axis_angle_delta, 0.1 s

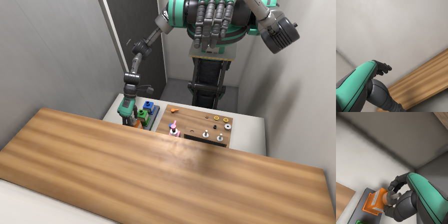R 569 -319 163, -2 -1 -100, 99 -14 -1, 37, tips 14 22 124, 24 73 125, 6 74 125, -10 42 56, -22 42 51. L 581 1 625, 50 0 -87, -87 0 -50, 96, tips 15 12 123, 21 -106 124, 4 -106 125, -13 -107 122, -28 -104 102. Base. Camera 980 46 855, -57 -23 -78, -28 96 -8

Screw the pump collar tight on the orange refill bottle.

right position: 0.1 0.0 0.1; rotation: 0.03 -0.01 1.00 28.0; gripper: 3.9; thumb: 0.0 -0.2 0.0; index: 0.0 0.1 0.0; middle: 0.0 0.1 0.0; ring: 0.0 0.0 0.2; little: 0.0 -0.1 0.3
left position: 0.1 0.1 0.0; rotation: -0.14 0.83 0.54 0.1; thumb: 0.0 0.0 0.0
base: 0.0 0.0 0.0
